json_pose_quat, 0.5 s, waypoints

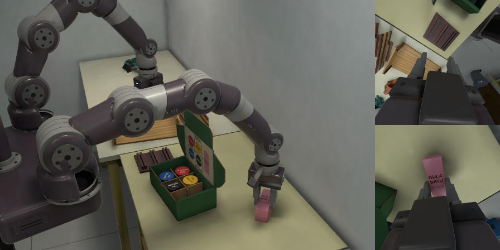R 585 -251 51, 3 3 -100, 58 -81 -1, 38. L 455 222 215, -1 0 -100, -98 -19 1, 53. Base. Camera -67 -955 821, 44 77 -47, 86 -51 -4
{"right": {"position": [0.585, -0.251, 0.051], "rotation": [0.011, -0.952, -0.306, -0.022], "gripper": 0.038}, "left": {"position": [0.455, 0.222, 0.215], "rotation": [0.003, 0.772, -0.636, -0.003], "gripper": 0.053}, "base": [0.000, 0.000, 0.000]}

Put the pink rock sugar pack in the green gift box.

{"right": {"position": [0.447, -0.249, 0.132], "rotation": [0.004, -0.990, -0.137, -0.024], "gripper": 0.036}}
